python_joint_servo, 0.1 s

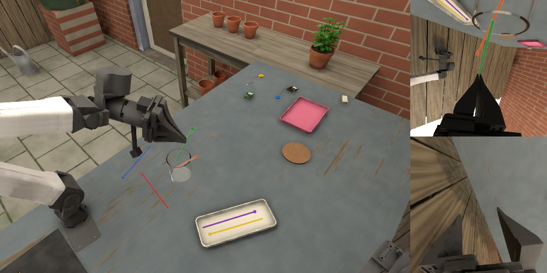R joints 0 26 73 82 90 1, 398 -296 940, -1 1 -100, 1 100 1, 75. L joints -5 -29 144 -2 37 -19, 366 198 997, 62 -75 -23, 77 63 1, 2. Camera 155 -178 1452, 42 55 -72, 78 -63 -3
right.servo_j([0.007, 0.447, 1.281, 1.427, 1.564, 0.020])
right.gripper.move(0.075)
left.servo_j([-0.088, -0.505, 2.509, -0.035, 0.639, -0.333])
left.gripper.move(0.002)

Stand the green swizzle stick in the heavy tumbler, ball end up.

left.servo_j([-0.113, -0.486, 2.617, -0.143, 0.618, -0.353])
left.gripper.move(0.000)
